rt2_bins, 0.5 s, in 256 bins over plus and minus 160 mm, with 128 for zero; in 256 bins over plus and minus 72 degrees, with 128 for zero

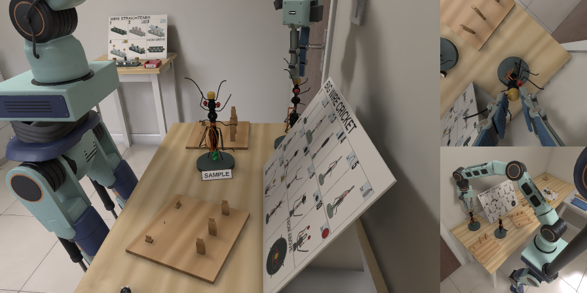R 636 138 246, 1 0 -100, 56 83 0, 23. Base. Camera 532 -727 489, -12 86 -49, 99 12 -5

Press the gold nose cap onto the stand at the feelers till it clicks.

0 128 128 135 128 128 128 213 128 128 128
